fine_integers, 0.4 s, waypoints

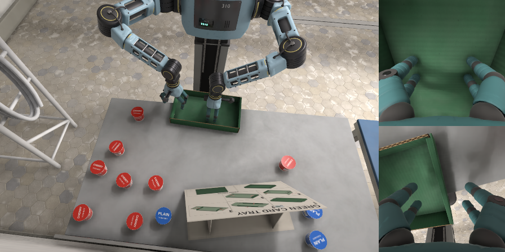R 394 -162 912, 0 0 -100, -28 -96 0, 79, tips 19 -49 130, 19 47 130, -19 47 130, -19 -47 130. L 403 30 866, 0 0 -100, 100 -5 0, 83, tips 18 49 131, 19 -49 131, -19 -50 131, -19 50 131. Base. Camera 1021 -24 1799, -49 -5 -87, -11 99 1
39359,-16219,91237,-31067,4450,-2,7938,1865,-4882,13022,1857,4676,12988,-1857,4675,12998,-1857,-4701,13026,40268,3035,86641,-22776,-21625,-33,8274,1832,4947,13133,1857,-4947,13125,-1857,-4996,13102,-1857,5017,13113,0,0,0

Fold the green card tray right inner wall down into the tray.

39437,-15659,91552,-29718,10066,0,8323,1861,-4968,13091,1857,5006,13131,-1857,4961,13148,-1857,-4999,13180,40292,3182,86002,-22807,-21592,79,8244,1831,5054,13034,1857,-4830,13208,-1857,-5111,13103,-1857,4936,13115,52,-42,-5
